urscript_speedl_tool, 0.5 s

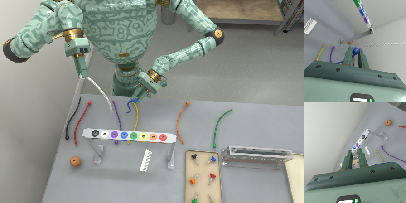R -255 586 461, 16 66 -73, -66 62 42, 18. L -82 812 493, -62 37 -69, -66 -72 21, 18. Base. Camera 1109, 0 86 51, 100 0 0

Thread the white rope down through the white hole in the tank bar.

speedl(in_tool([0.107, -0.149, -0.055, 0.08, 0.15, -0.86]), a=5) # right
rq_move(254) # right
speedl(in_tool([0.073, 0.156, 0.153, -0.30, 0.22, 1.25]), a=5) # left
rq_move(255) # left
set_base([0.000, 0.000, 0.000])
